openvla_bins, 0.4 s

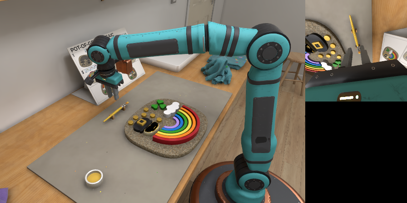R -170 -25 956, 7 73 68, -85 -31 42, 24. Camera 645, 2 -82 -57

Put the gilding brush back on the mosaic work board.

done
